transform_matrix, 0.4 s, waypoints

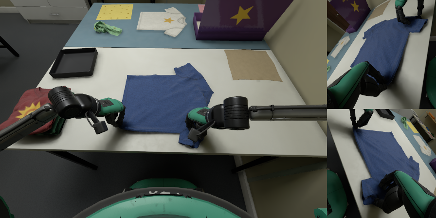R 326 -119 816, -18 -10 -98, 85 49 -21, 32, tips 15 23 124, 21 70 125, 4 71 125, -13 70 122, -28 71 109. L 364 175 817, -10 9 -99, -76 63 13, 0, tips 16 -38 125, 22 -50 125, 8 -48 126, -13 -47 122, -27 -49 110. Base. Head 0 51. Camera 122 0 1296, 54 0 -84, 0 -100 0
right matrix: -0.500 0.847 -0.180 0.326 0.866 0.489 -0.104 -0.119 0.000 -0.208 -0.978 0.816; gripper: 0.032; thumb: 0.015 0.023 0.124; index: 0.021 0.070 0.125; middle: 0.004 0.071 0.125; ring: -0.013 0.070 0.122; little: -0.028 0.071 0.109
left matrix: -0.640 -0.762 -0.100 0.364 -0.769 0.634 0.086 0.175 -0.002 0.132 -0.991 0.817; gripper: 0.000; thumb: 0.016 -0.038 0.125; index: 0.022 -0.050 0.125; middle: 0.008 -0.048 0.126; ring: -0.013 -0.047 0.122; little: -0.027 -0.049 0.110
base: 0.000 0.000 0.000
head: 0.001 0.892

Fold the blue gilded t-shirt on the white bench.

right matrix: -0.500 0.847 -0.180 0.326 0.866 0.489 -0.104 -0.119 0.000 -0.208 -0.978 0.821; index: 0.021 0.071 0.125; little: -0.027 0.072 0.109
left matrix: -0.634 -0.767 -0.095 0.365 -0.773 0.629 0.081 0.174 -0.003 0.125 -0.992 0.818; thumb: 0.019 -0.072 0.109; index: 0.018 -0.030 0.117; middle: 0.005 -0.039 0.121; ring: -0.013 -0.048 0.122
head: 0.001 0.891
